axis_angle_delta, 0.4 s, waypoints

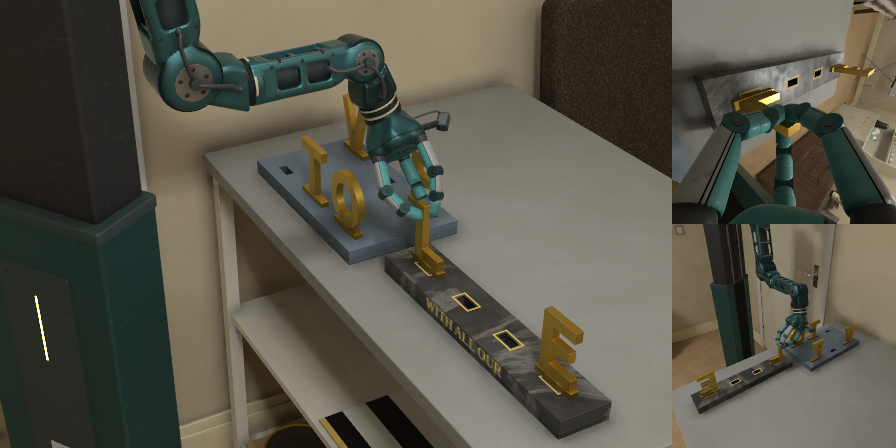R 307 -309 119, -35 -65 -67, -75 -23 62, 4, tips 0 -5 152, 5 3 153, -17 10 151. Base. Camera -932 -859 895, 75 42 -51, 49 -87 -1

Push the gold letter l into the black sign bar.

position: 0.1 0.0 -0.3; rotation: 0.51 -0.86 0.02 0.4; gripper: 3.6; thumb: 0.0 2.5 -1.9; index: -3.3 -1.9 -3.2; middle: 2.8 -1.6 -2.2
base: 0.0 0.0 0.0
